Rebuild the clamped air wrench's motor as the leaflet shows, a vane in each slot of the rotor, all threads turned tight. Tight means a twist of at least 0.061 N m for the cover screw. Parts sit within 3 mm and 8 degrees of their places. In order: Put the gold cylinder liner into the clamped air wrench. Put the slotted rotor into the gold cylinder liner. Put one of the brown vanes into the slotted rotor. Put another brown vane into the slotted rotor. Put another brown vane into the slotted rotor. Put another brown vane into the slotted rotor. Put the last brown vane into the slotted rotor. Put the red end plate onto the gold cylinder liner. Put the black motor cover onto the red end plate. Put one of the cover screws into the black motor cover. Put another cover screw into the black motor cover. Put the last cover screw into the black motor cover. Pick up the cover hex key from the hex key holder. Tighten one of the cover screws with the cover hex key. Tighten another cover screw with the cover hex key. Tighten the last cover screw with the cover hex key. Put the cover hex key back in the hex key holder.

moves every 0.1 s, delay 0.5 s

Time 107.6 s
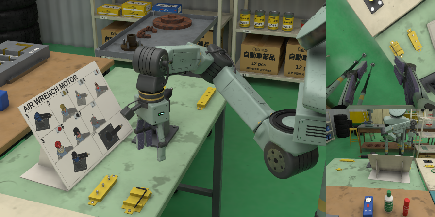C527 R487670524500600500444500583066e534639595

R462536546501492501500
R462537545501492501500
R464539543500492501500e497516504
R466542540500492501500e498510502
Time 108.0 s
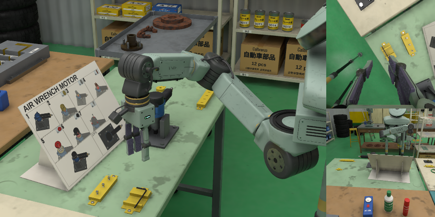C527 R475680538500600500436501577032e534648600

R472541534501493501500
R480539523501495501500
R489535513
R495526506500499501500
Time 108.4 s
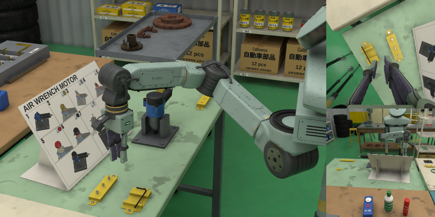C527 R459696556501600499427501569019e534655603

R499517502
R500508500
hold
hold
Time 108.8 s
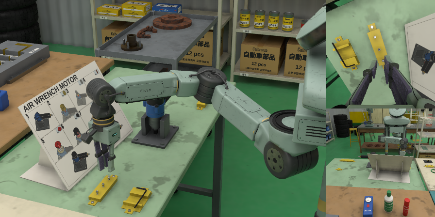C527 R451712567501600500423501563019e532661604

hold
hold
hold
hold
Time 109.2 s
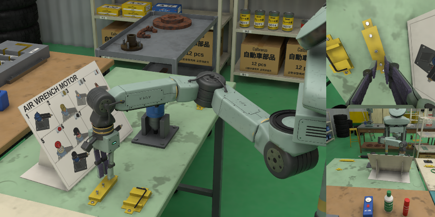C527 R451717567500600500422500563019e533664604

R500501500
R500502500
R500505500
R500506500
R500505500
R500503500
R500502500
hold
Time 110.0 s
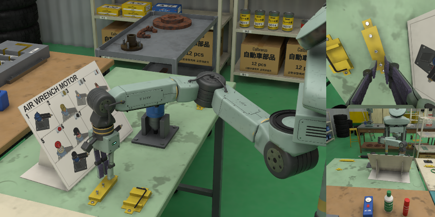C527 R451718567500600500422500563019e533664604

R500500500501500500488
hold
R500500500
hold
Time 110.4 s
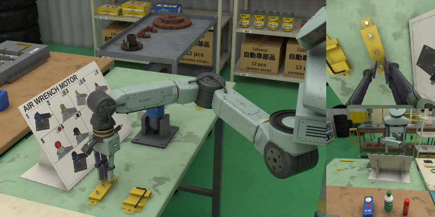C527 R451719567500600500422500563019e533665605

hold
hold
hold
hold
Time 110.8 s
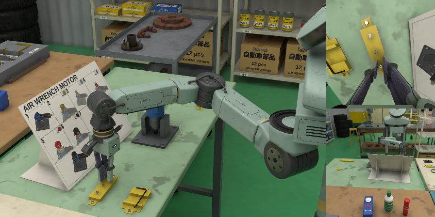C527 R451719567500600501422500563007e532665604

R500494500
R500486501
R502473508500502500500
R505463517499504500500
R510458533499508499500
R514459545499511498500
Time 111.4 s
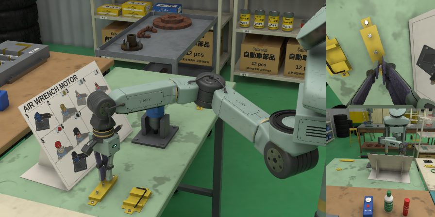C527 R451719567500600501422500563007e532664604

R517464554499514497500
R518468557500515497500
R518471558500514497500
R518473560500514497500
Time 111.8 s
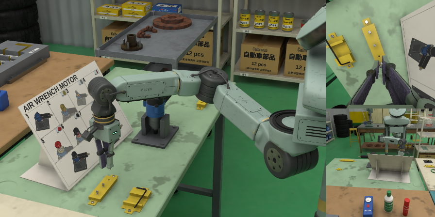C527 R453705574500600500426500567007e536658605

R519475561500515497500
R519477561501515497500
R519477562501515497500
R519479561501514497500
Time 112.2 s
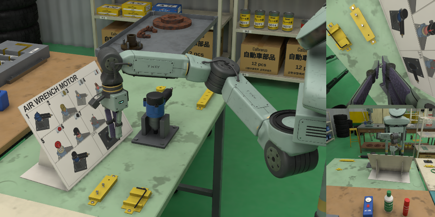C527 R460691597504600498441504581007e544652608

R518483557501514497500
R515488548502513497500
R513494540502511497500
R509501528502507498500
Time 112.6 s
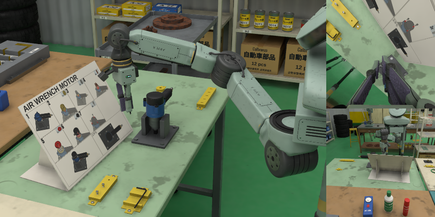C527 R467681622507600496460506591007e547648607

R505510515501504499500
R503516506
R502517501
R501513499
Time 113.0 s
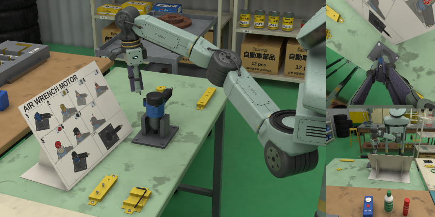C527 R474675643510599495477507597007e542646604

R500507499
Re502497500
hold
hold
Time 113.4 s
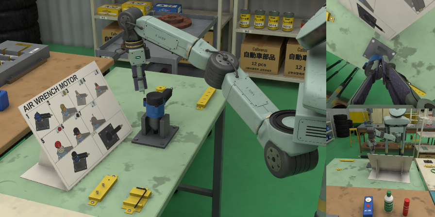C527 R476681646511599495481507598007e543648605

hold
hold
hold
R500502500500499500500
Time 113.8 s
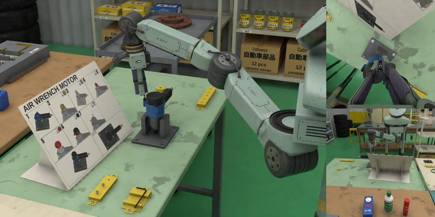C527 R476682646511599496481506598007e544648606

R501504501500498500500
R501505501
R501504500
R500502500
R500501500
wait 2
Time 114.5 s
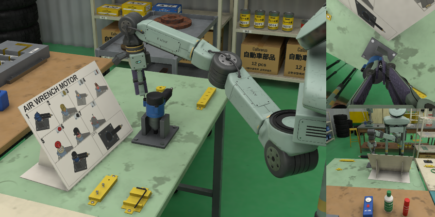C527 R476683647511599496479507598007e545648607

hold
R500502500
R500504500500500500506
hold
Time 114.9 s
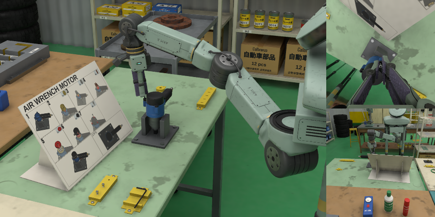C527 R476684646511599496479507598007e545649607

hold
hold
hold
hold
R499493500
